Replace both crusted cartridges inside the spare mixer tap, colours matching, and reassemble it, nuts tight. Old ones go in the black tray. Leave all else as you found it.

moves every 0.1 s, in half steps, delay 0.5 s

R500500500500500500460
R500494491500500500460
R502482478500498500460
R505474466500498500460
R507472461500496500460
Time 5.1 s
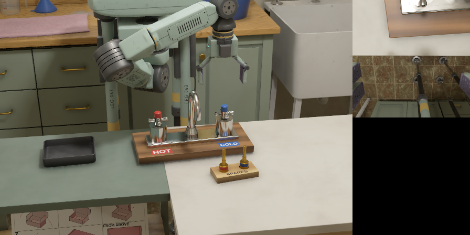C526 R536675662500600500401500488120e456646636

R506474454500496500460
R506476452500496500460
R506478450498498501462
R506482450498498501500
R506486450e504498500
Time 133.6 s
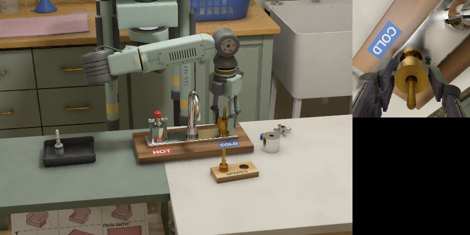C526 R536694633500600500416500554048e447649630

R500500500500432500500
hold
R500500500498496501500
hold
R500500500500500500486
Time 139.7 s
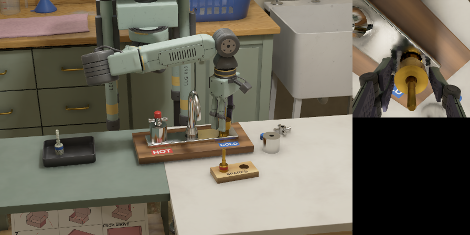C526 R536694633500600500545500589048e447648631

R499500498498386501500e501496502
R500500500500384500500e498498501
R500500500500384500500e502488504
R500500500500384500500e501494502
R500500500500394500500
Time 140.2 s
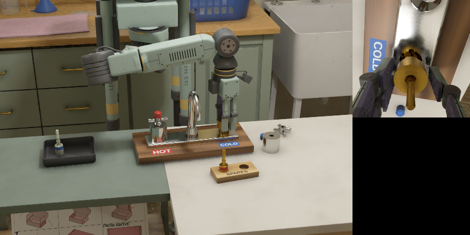C526 R536694634501600500454500589048e447648630

R500500500500430500500
hold
hold
hold
R500500500500500500481
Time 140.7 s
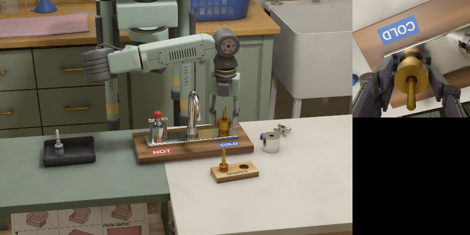C526 R536694633500600500400500507048e447647631

hold
hold
hold
hold
hold
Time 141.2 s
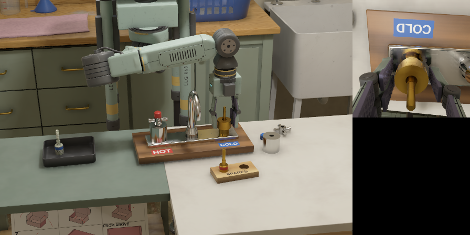C526 R536694633500600500403500476048e447650630

hold
hold
R500500500500524500500
R500500500500566500500
R500500500500596500500
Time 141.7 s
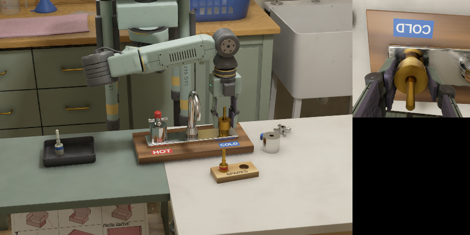C526 R536694633500600500403500476039e447650630

R500500500500608500500
R500500500500608500500
R500500500500610500500
R500500500500610500500e500478509
R500500500500610500500e500488504
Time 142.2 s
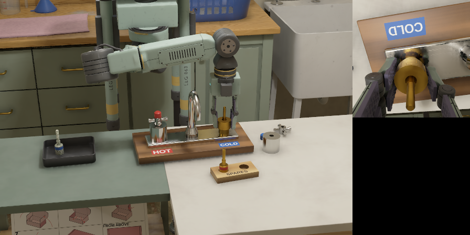C526 R536694633500600500400500507039e446648631

R500500500500610500500e501504497
R500500500500610500500e500498500
R500500500500610500500e501506497
R500500500500610500500e500500500
R500500500500610500500e501496502
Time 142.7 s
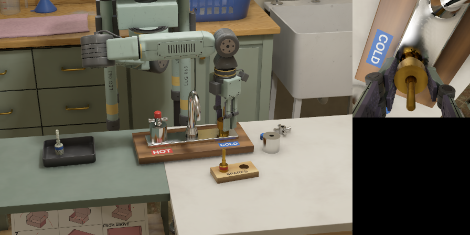C526 R536694633500600500450500586039e445638634

R500500500500608500500e501496502
R500500500500608500500e500500500
R500500500500610500500e500502500
R500500500500610500500e500502500
R500500500500612500500e499504498
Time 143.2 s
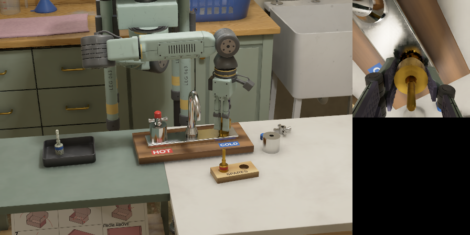C526 R536694634500600500545500589039e446638634

R500500500500610500500e499502498
R500500500500608500500e499502498
R500500500500594500500
R500500500500570500500
R500500500500550500500e498500501
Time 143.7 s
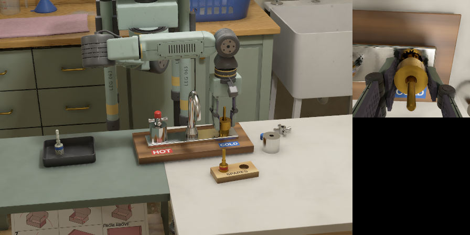C526 R536694633500600500599500512039e446638634

R500500500500544500500e500522491
R500500500500534500500
R499500498500520500500
hold
hold
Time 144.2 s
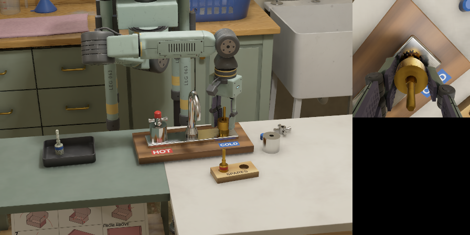C526 R536694633500600500578500437039e446636635

R500500500500504500524
hold
hold
hold
hold
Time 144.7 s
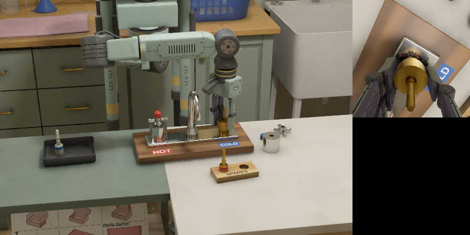C526 R536694633500600500566500425039e446639634

hold
R500498500
R500486500500496500500
R500470500500492500500e501496502
R498450501500482500500e504492503
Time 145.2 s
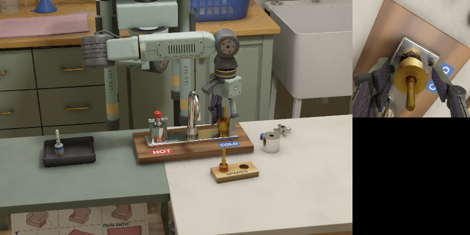C526 R536694633500600500564500424062e446638634

R500434500500472500500e508488503
R504428498500466500500e514484502
R512432496500464500500e526484498
R535450489500464500500e544490489
R558472481498466501500e565496482
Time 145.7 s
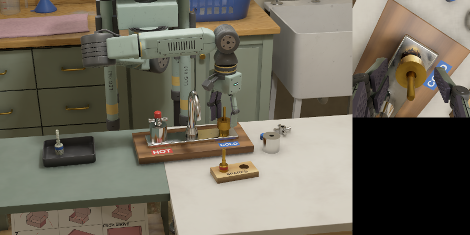C526 R536690633500600500567500426063e446638634

R571492477498466501500
R574502477500466500500
R573512476500464500500
R571520477500464500500
R568532478499466498500
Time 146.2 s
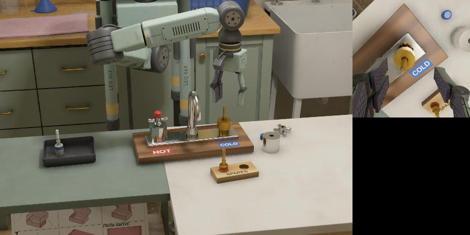C526 R541674632501600500587500451063e451634634

R561544479499466498500
R550558483497466499500
R538566487497464499500
R521564493499464498500
R510554497499468498500
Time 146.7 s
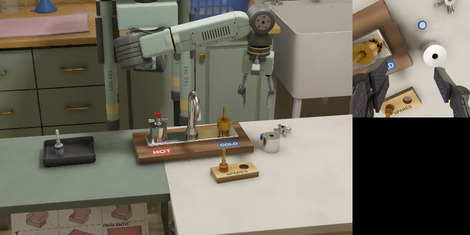C526 R560676626499600501598501481063e471637629

R504532498499480498500
hold
hold
R498500501500500500500
R498504501
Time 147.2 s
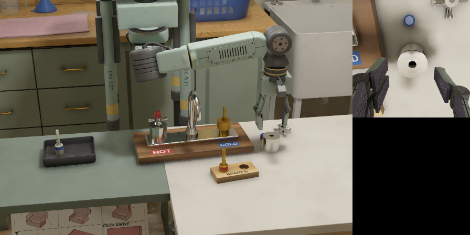C526 R570692622500600500599500515063e481647625

R500520500
R502536499e499524494
R501538502
R501530502
R500518500
hold
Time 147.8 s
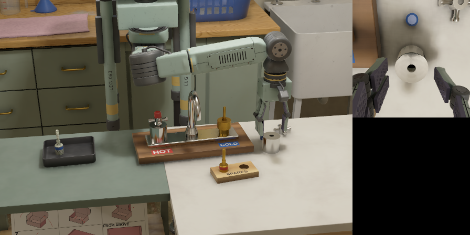C526 R570694622500600500598500518063e481648625

hold
hold
Re499486503
Re496462509
Re497442515
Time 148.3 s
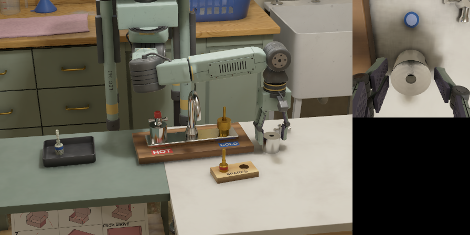C526 R570701622500600500598500518063e480652624

Re496438518
Re499436521
Re502440521
hold
Re501486506
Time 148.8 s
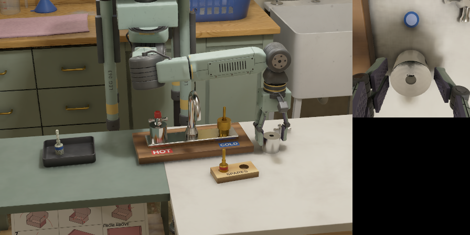C526 R570702622500600500598500518063e480649625

hold
hold
hold
R500500500500500500478
R499498498e498508496
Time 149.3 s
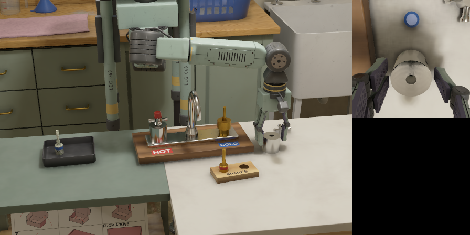C526 R570701622500600500598500518063e480634629

Re497512495
hold
hold
hold
hold
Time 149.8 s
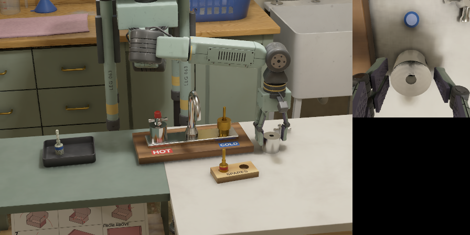C526 R570701622500600500598500518060e480634630

hold
R500494500
R500476500e500510496
R500450500e501520493
R498422501e502504499
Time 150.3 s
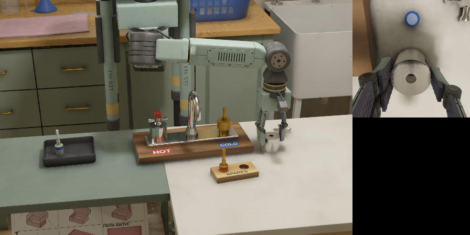C526 R570701622500600500598500518049e480635629

R490404503
R480396508
R462404513
R442418519
R425436525e436484511
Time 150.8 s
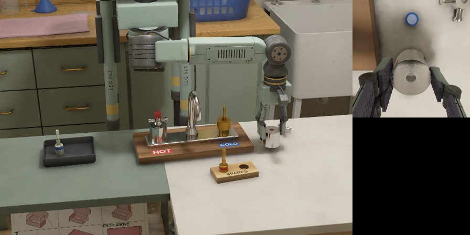C526 R570694622500600500598500518049e480637628

R412456530e426512500
R405478529e422520502
R405496529
R417508527
R447522519
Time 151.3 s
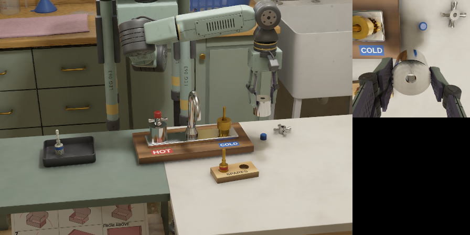C526 R560670625501600499598500518049e474628632

R472526508
R492518502
hold
hold
R500500500
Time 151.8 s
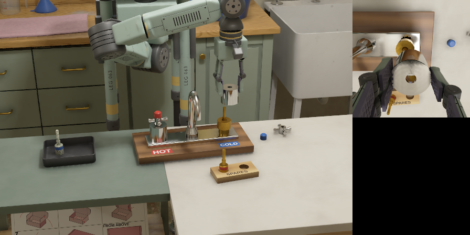C526 R538667633501600499598499518049e452631635

R500508500
R498526501
R500548500
R500568500
R500576500
R500566500
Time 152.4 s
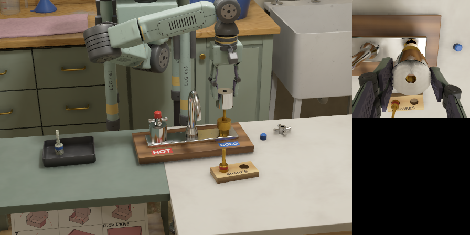C526 R536670633500600500598500518049e449633635

R500548500
R500524500
hold
hold
hold
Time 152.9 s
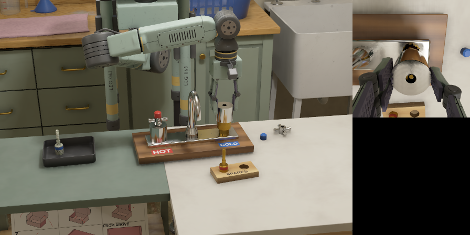C526 R536683634500600500598500518049e447638634

hold
R500502500
R501506502e500510496
R501512502
R500514500
R500510500
hold
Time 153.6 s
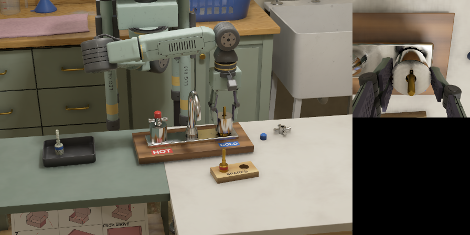C526 R536689633500600500598500518049e446641633

hold
R500500500
hold
hold
hold
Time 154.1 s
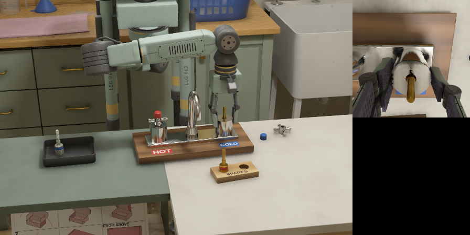C526 R536692634500600500598500518049e446643632

R500500500500500500521
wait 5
R500496500
R500482500
R500460500
R500432500
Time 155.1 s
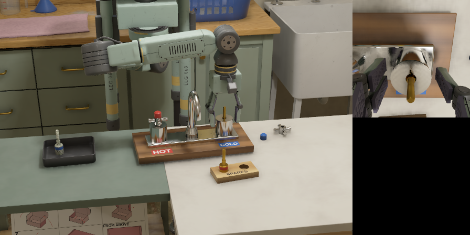C526 R536692634500600500598500518070e446643632

R506422503
R530430509
R557452518
R586478527
R601496533e601482486
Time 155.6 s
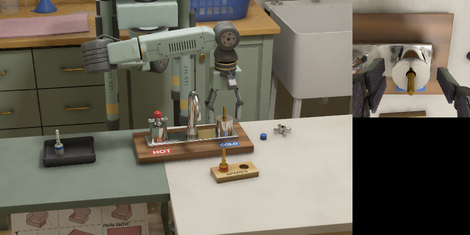C526 R536688634500600500598500518070e447641633

R609502536e609490489
R611510537
R606524535
R600542532
R580566524
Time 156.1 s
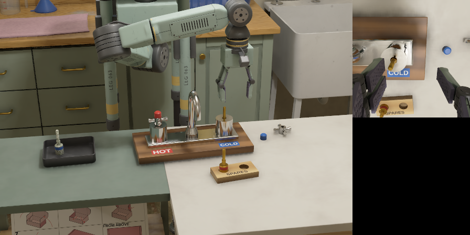C526 R547673637500600500598500518070e458631633

R559582519
R532578510501500497500
R513558504
R503530501
hold
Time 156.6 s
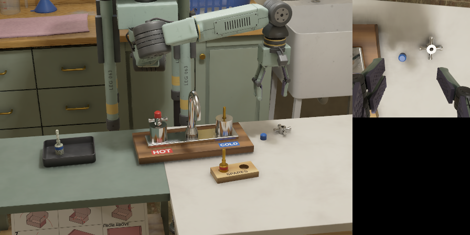C526 R574677646499600500598501518070e486630632

hold
R500518500
R502540499
R502556499
R500560500
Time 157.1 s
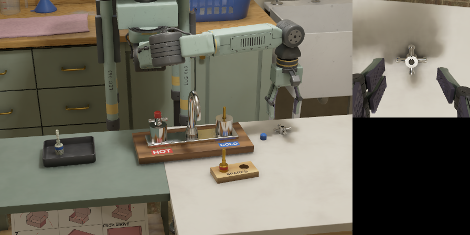C526 R583693649500600500598500518070e494636630

R498550501
R500532500
R500514500
R500504500
hold
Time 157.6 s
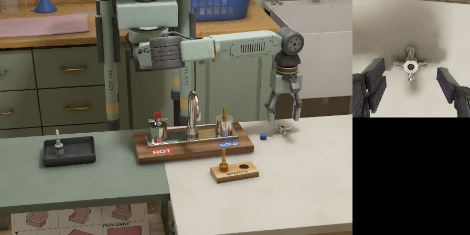C526 R583702648500600500598500518070e495641629

hold
R500500500500500500474
hold
hold
R499500498
hold
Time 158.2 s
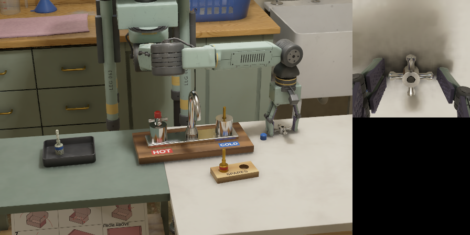C526 R583708649500600500598500518070e495642628

hold
hold
hold
hold
hold
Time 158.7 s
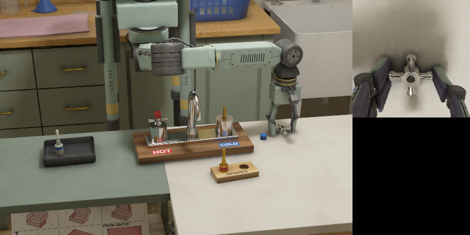C526 R583708648500600500598500518056e495642628

R500490500
R500470500
R500442500
R497414499e497468511
R487398497e489462513
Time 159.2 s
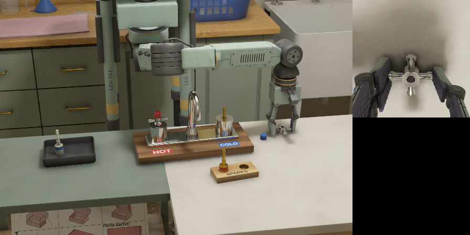C526 R583708648500600500598500518056e495642628

R474398493e479464511
R455404487e464486501
R434420478e447498494
R417442471e427498493
R405464468e411496499
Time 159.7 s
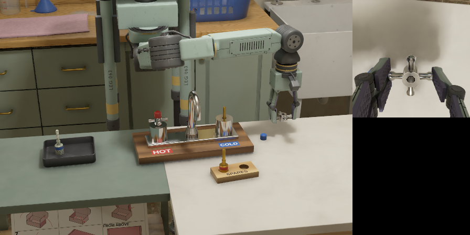C526 R582694648500600500598500518055e494638629

R399480467e403504500
R397494466e396500509
R394502465e395502514
R398508467e400512516
R421514473e425522512
